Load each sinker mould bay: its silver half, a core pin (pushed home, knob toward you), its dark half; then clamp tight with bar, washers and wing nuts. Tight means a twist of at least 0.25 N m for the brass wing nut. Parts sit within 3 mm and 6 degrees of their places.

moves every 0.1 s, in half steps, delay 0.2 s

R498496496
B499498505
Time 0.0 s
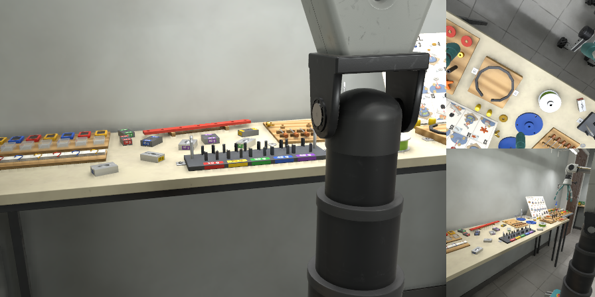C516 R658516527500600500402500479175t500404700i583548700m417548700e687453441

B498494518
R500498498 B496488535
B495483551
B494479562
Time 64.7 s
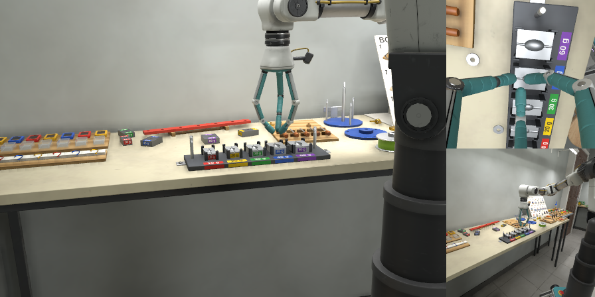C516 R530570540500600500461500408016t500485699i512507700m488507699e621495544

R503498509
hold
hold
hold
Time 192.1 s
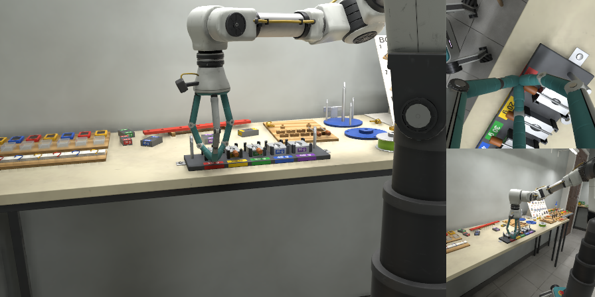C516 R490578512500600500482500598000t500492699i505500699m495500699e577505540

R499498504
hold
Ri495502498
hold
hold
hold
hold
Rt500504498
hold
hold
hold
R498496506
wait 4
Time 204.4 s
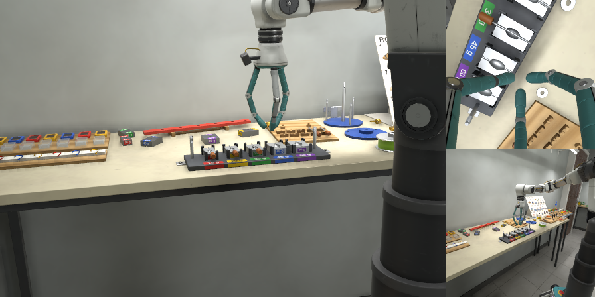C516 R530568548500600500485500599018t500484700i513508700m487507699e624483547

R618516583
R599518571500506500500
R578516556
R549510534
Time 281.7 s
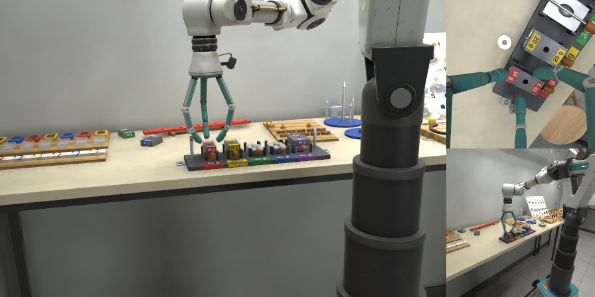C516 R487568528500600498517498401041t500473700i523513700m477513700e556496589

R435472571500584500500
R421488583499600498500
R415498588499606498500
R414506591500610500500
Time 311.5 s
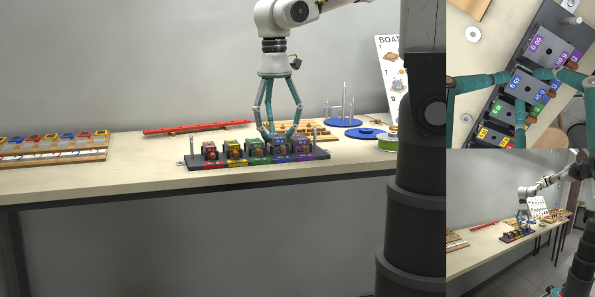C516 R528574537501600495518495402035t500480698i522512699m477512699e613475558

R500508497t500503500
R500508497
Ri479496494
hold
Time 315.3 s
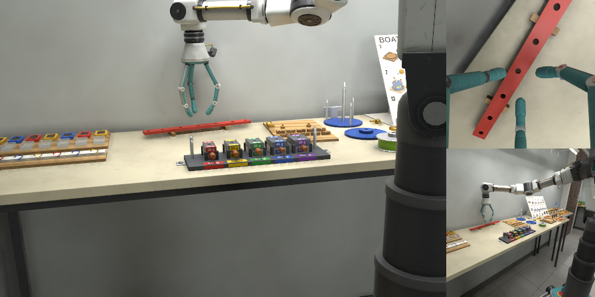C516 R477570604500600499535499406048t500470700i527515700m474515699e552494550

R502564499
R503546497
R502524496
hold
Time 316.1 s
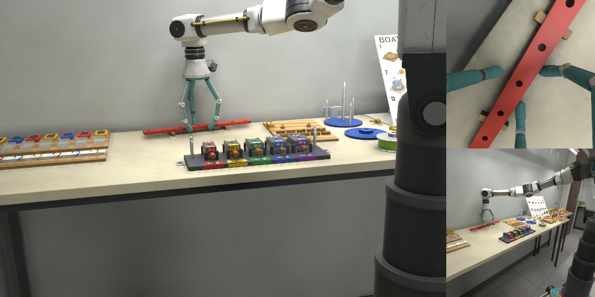C516 R477582604500600500535499406058t500465700i530518700m469518699e549497547

hold
R503496495
hold
hold
R503494495
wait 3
Rt500512500
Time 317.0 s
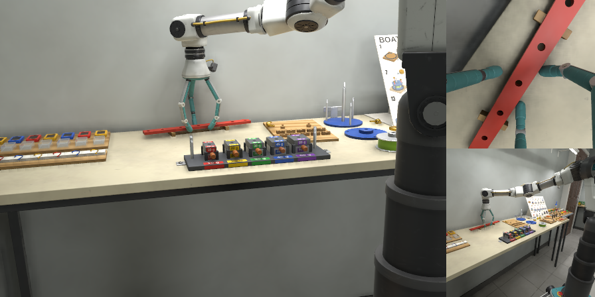C516 R477581604500600500535499406058t500465700i530518700m469518699e549497547

Rt500513500
Rt500516497
Rt500516496
Rt500518495
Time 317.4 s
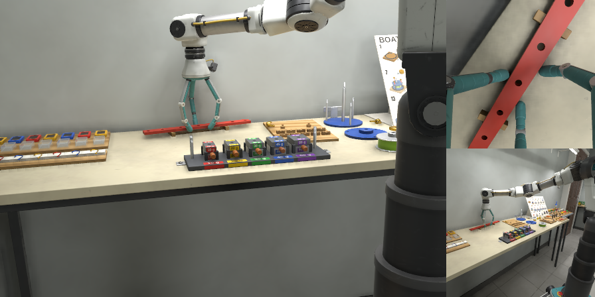C516 R477581604500600500534499406050t500477699i530518700m469518699e549497547

Rt500517495
Rt500518493
Rt500518493
Rt500518494m501495500
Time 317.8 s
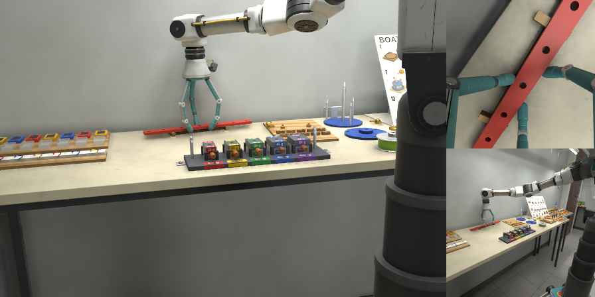C516 R477581604500600499534499406047t500487697i531523700m469523700e549497547

hold
Rt500514495i499492500m501492500
hold
hold
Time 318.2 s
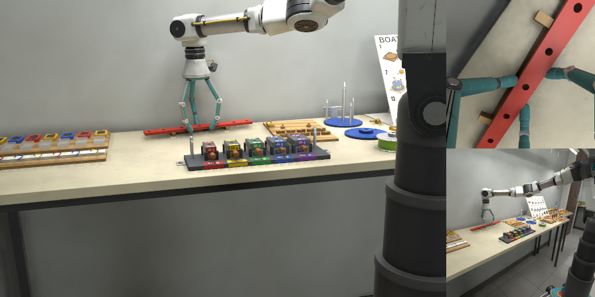C516 R477581604500600499534499406048t500490696i531526700m469525700e549497547

R502492496
R502486496
R502476496
R505466493
R511452480501502502500
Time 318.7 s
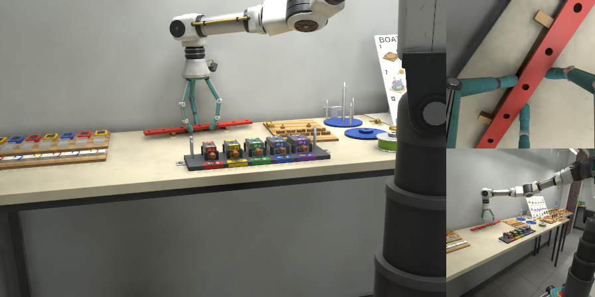C516 R477581604501600499535499406048t500490696i531525700m469525700e549497547

R521442461e560494527
R538438428500504500500
R554442401497506500500
R566450380496508498500
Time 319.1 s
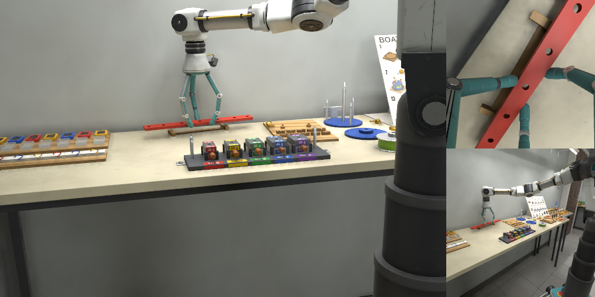C516 R478575601500600500534500406048t500490696i531525701m469525700e558497551

R571454371496508498500
R571456368496510498500
R570458366495508497500
R570462366493510498500
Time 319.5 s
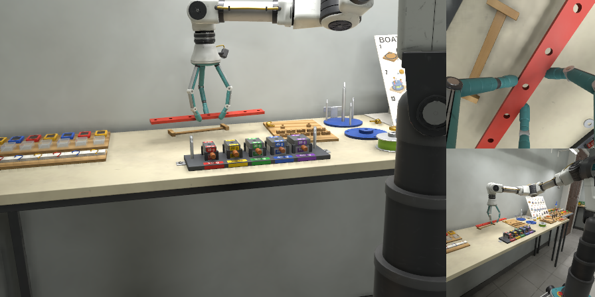C516 R489568582500600499530499404048t500490696i531525701m469525700e577497555

R570468366493508498500
R571476365495508497500
R571484365495508497500
R570490364496510498500
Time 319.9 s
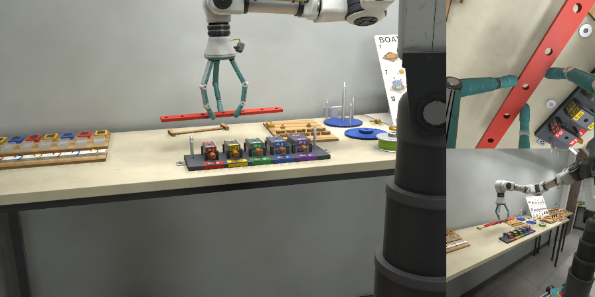C516 R499564562501600497525497403048t500490696i531525701m469525700e591493557

R570494366496510498500
R563496377496508498500
R555496398496506498500
R537496429496504498500
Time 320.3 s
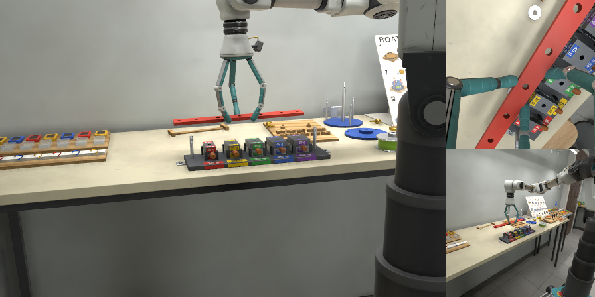C516 R510563542501600496520496402048t500490696i531525701m469525700e600490557

hold
hold
hold
hold
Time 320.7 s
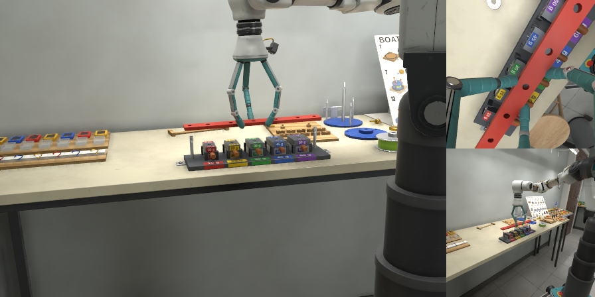C516 R514563533502600495518494402048t500490696i531525701m469525700e602488557

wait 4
R499496498
hold
hold
R502494499
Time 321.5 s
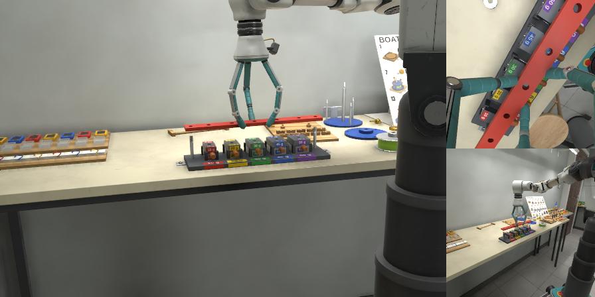C516 R514563533502600494519494402048t500490696i531525701m469525700e602489557

hold
hold
hold
R502502499494500500500
R500508500489500499500
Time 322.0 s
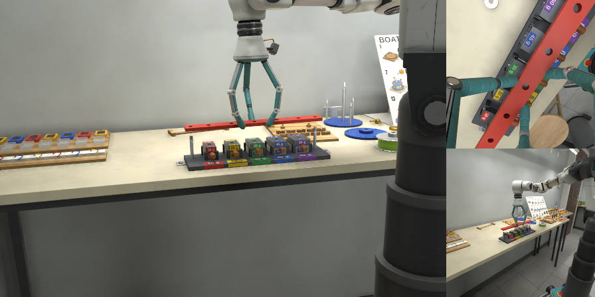C516 R514564533502600494519494402048t500490696i531525701m469525700e602488557

R500514500489500499500
R500514500
R500510497
R500506497
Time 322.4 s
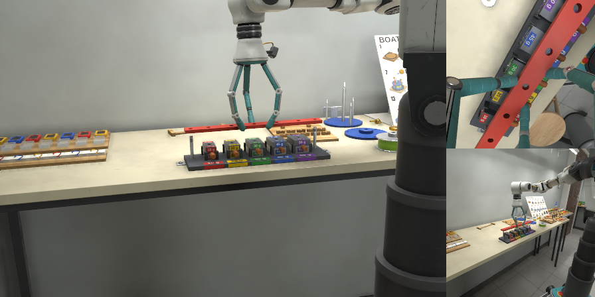C516 R514566533502599489519489402048t500490696i531525701m469525700e603489557

R500504497
R502502496
R502502496
R502502496
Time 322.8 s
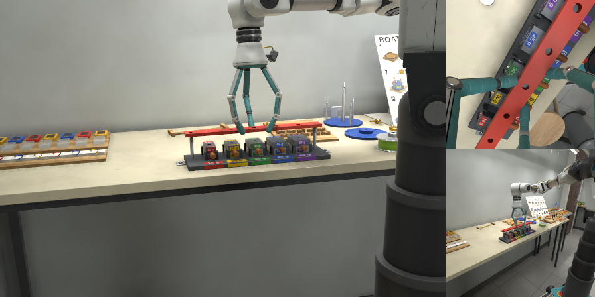C516 R514568533502599489519488402048t500490696i531525701m469525700e603489557

R500502497
hold
R502496499
hold
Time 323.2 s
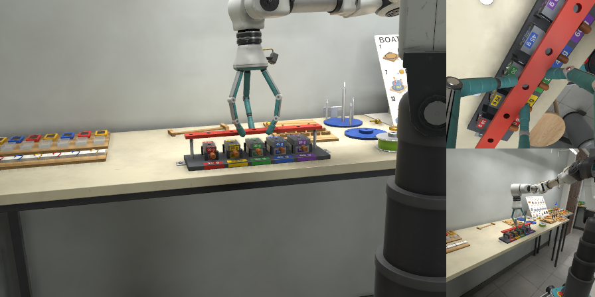C516 R514569533502599489519488402048t500490696i531525701m469525700e603490557

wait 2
R500500497
R500504497
R500510497
R500512497
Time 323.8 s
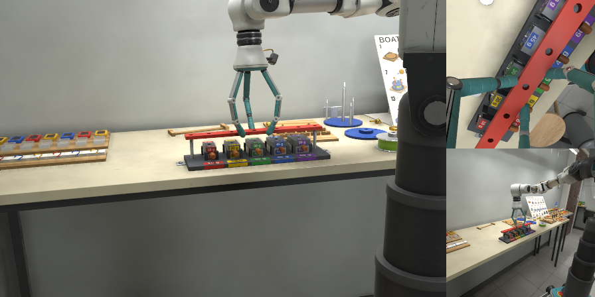C516 R514570533502599489519488402048t500490696i531525701m469525700e603490557

R502512496
R502510496
R500508497
R500506497
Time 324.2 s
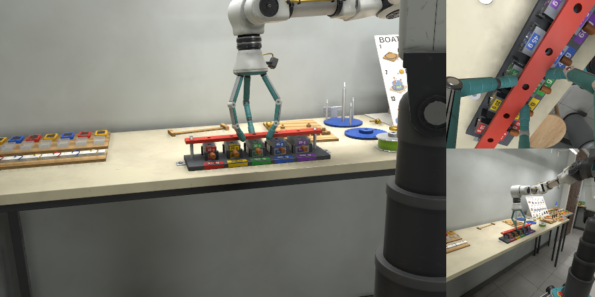C516 R514572533502599489519488402048t500490696i531525701m469525700e603491556

hold
hold
hold
R502502496t500506498i499495500m501495500
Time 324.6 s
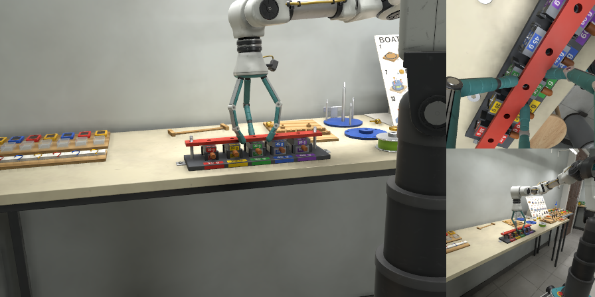C516 R514573534502599489519489402048t500490696i531526701m469526700e603492556

Rt500499500i500499500m500499500
R502500493i501500500m499500500
R502498490t500498501i502500500m498500500
R502494490t500498501i503501500m497500500
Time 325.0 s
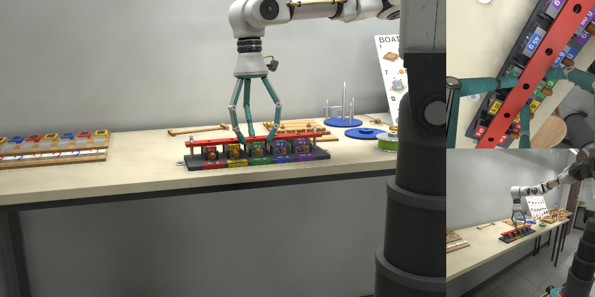C516 R514573533502599489519489402049t500489695i531527701m468527701e603492556

R504490489t500497501i503501500m497501500
R504480489t500483502i508501499m492502499
R502470490t500468502i510500499m490501499
R500456494t500472502i507498499m493499499
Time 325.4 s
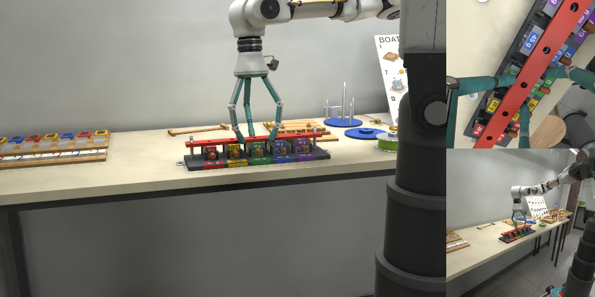C516 R515572532502599489519488402060t500482697i536528701m464528700e603491556

R500448497500504500500t500488501i502497500m498497500
R496458501500516500500t500500501i498497500m502497500
R490472503498534501500i497497500m503497500
R480488507497558503500t500501500i496497500m503497500
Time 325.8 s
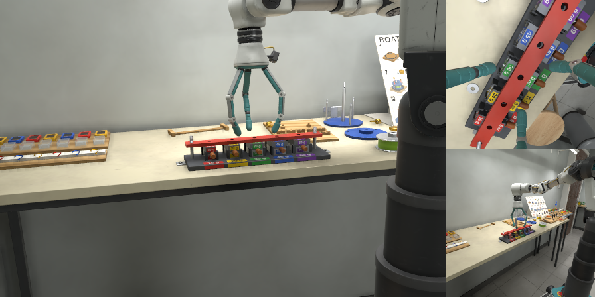C516 R514565532502599489515489402081t500457700i541525700m458525700e603489557

R472496511497576503500i496497500m504497500
R468498512497590503500
R465498514497598503500
R464498513495602504500m501499500
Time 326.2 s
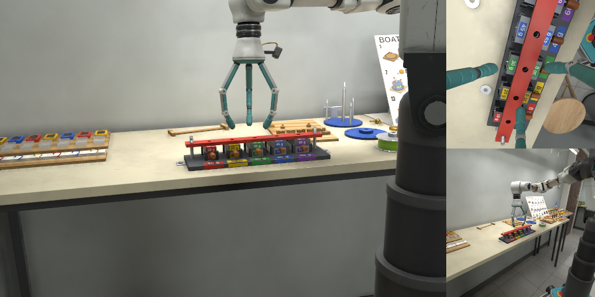C516 R510565533497599488483487402074t500457699i537522700m462522700e603489557

R465498514497602505500
R464498513497602505500
R464498513497602505500
R462500511497604505500
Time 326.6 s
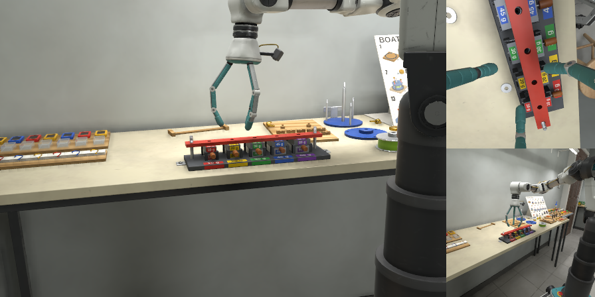C516 R504565536488599490435485425073t500457699i537521700m463521700e603491556

R462500511497604505500
R462498511498604504500
R462498511497602505500e477536488
R462500511497600505500e471542485
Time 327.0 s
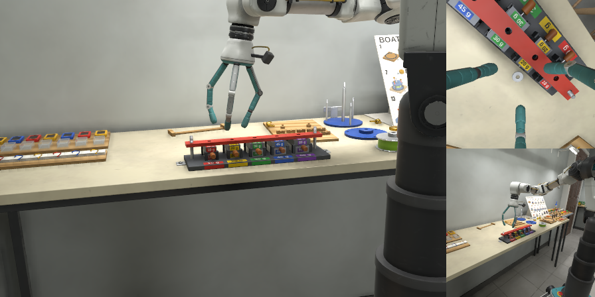C516 R498565539482598496406482470073t500457699i537521700m463521700e601496555

R464506510497594505500
R473522505497574503500
R483538502498550501500
R492536499500528500500
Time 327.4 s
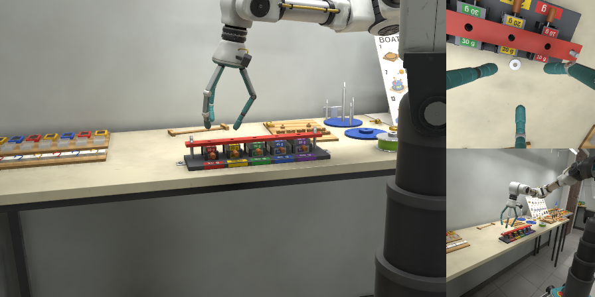C516 R492566541480598504404479519073t500457699i537521700m463521700e597503552

hold
R500508500
hold
hold
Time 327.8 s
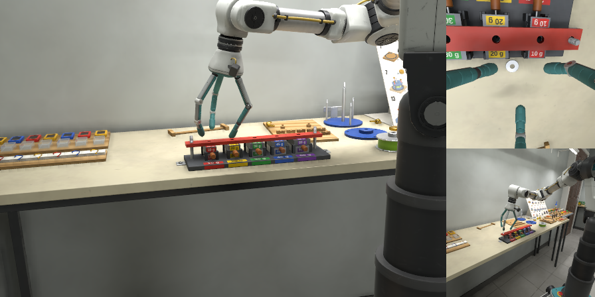C516 R491571542481598506407480531073t500457699i537521700m463521700e595507550

hold
Rt500503500i497498500m503499500
Rt500508500i492496500m508496500
Rt500512500i489494500m511494500
Rt500512500i489494500m511494500
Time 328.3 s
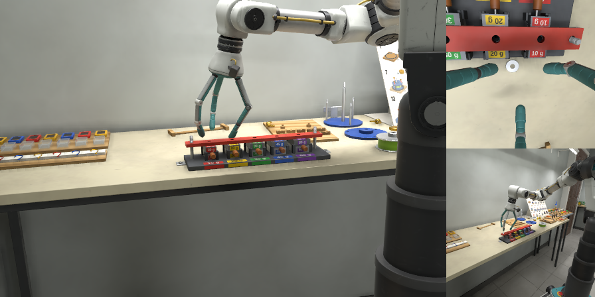C516 R491571542481598506407480531066t500461699i534520700m466520700e595507550

Rt500512500i489493500m511493500
Rt500512500i489493499m511493499
Rt500507500i495497499m506496499
Rt500512496i484491494m516491494
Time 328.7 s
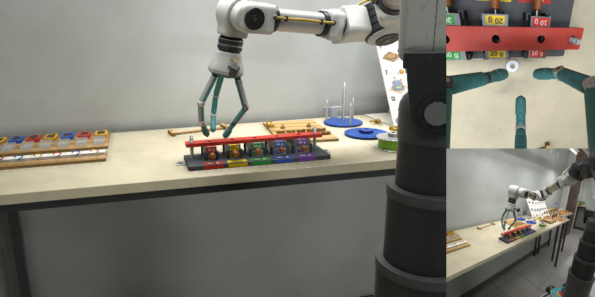C516 R491571542480598506407480530032t500478699i519511700m480511700e595507550

Rt500502500i498499500m501499500
Rt500505499i494497499m506497499
Rt500521492i476486489m524486489
Rt500501500i499499500m501500500
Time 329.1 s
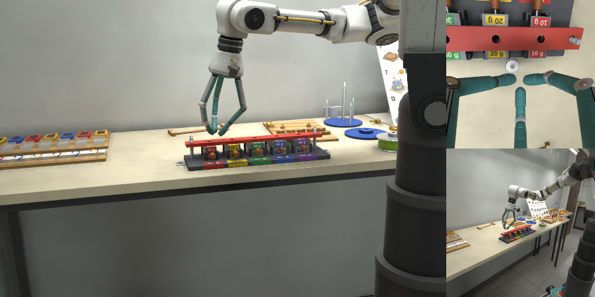C516 R491571542480598506407480530015t500485698i511507698m488507698e595507550

Rt500492504i509505504m491505504
hold
hold
R496516498m499501501
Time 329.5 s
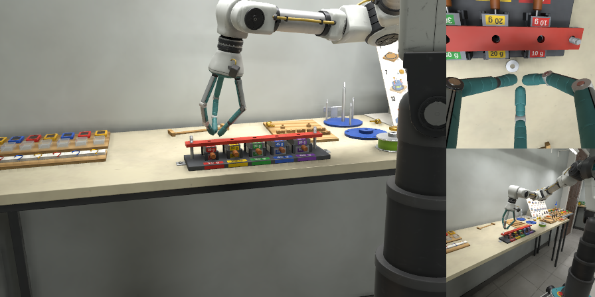C516 R491571542480598506407480530016t500485699i512506699m488507699e595507550

R492534499
R489548499
R489550499
R493546501
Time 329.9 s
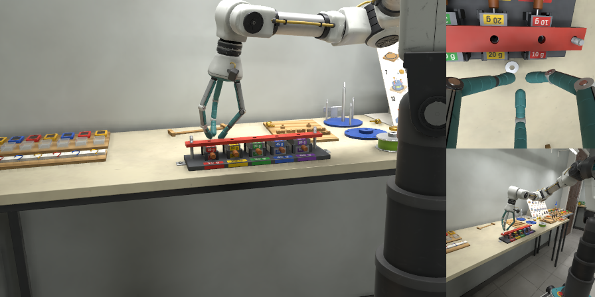C516 R490575542481598506407480530018t500485700i513507699m487508700e595509549

R496540498
R499528498
R500518500
R499508508
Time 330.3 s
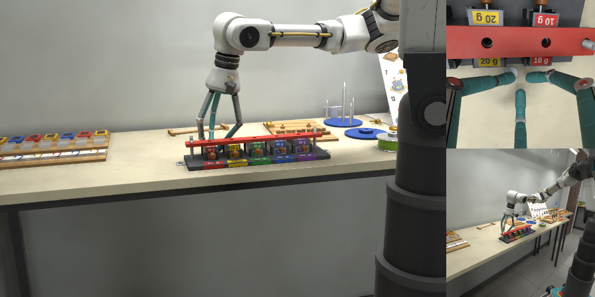C516 R489582542481598506407480530018t500485700i513507699m487508700e594512547

R499504517
R498502525
R498502531
R499502533t500498500
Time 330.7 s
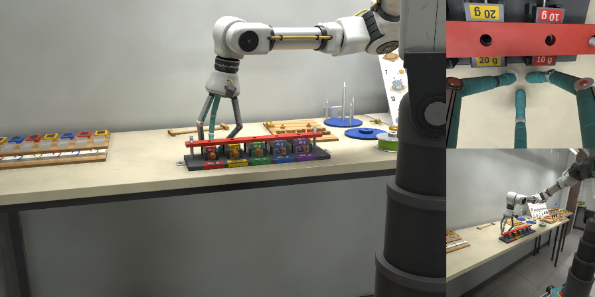C516 R489583544480598506407480530017t500486699i513507699m487508700e594512547

R499500533t500497501
R501496523
R502492514
R501482504t500497501
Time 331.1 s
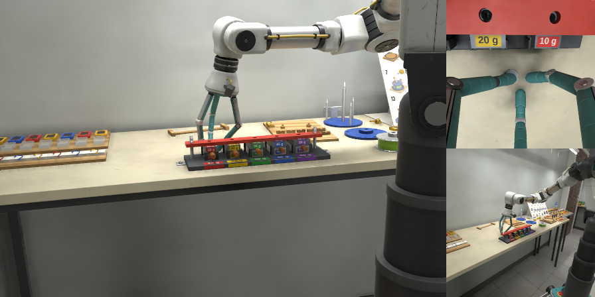C516 R488583549481598506407480530017t500485699i513507699m487508700e594511548

R501472502
R500472497
Rt500501500
hold
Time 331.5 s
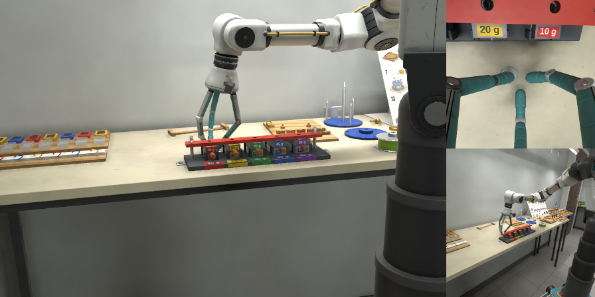C516 R488580550480598506407479530019t500483700i513507699m487508700e594509549

hold
hold
R500484497
R500476497
R502474499
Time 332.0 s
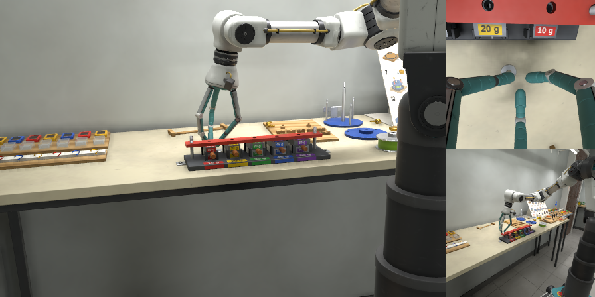C516 R488579550481598506407480530018t500484700i513507699m487508700e594509549

hold
hold
hold
hold
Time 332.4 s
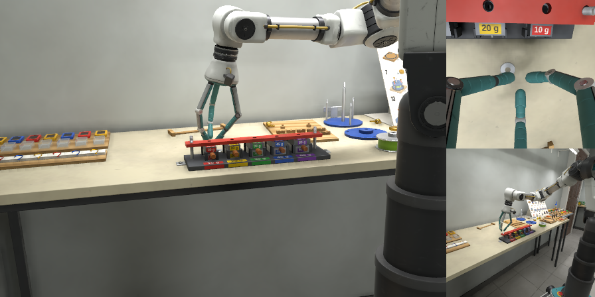C516 R488576550480598506407479530018t500484700i513507699m487508700e594508550

R500498497i501501500
Rt500489503i510506504m490506503
Rt500463506i532519507m467519506
Rt500441503i554531503m446532503
Rt500437496i555532496m444532496
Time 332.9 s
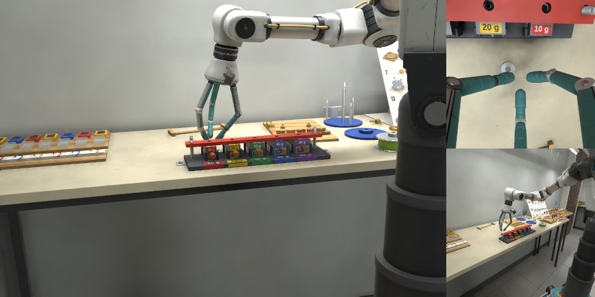C516 R488576550480598506407479530034t500476702i520511702m480511702e594508550

Rt500459493i537521493m464521493
Rm484509495
hold
hold
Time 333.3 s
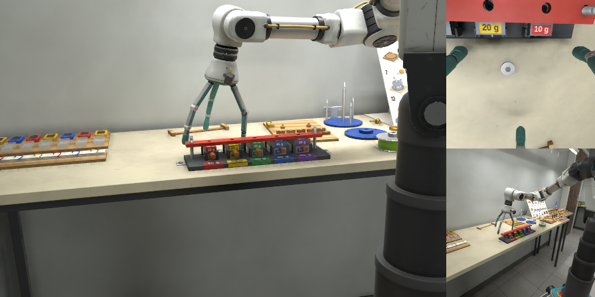C516 R488576550480598506407479530175t500405700i581547701m419547700e594508550

R500472497t500504500i498499500m503499500
R502446496t500509500i493496500m508496500
R505418488496506493500t500513500i490495500m510494500
R510416475492512481500t500512500i490495500m510494500
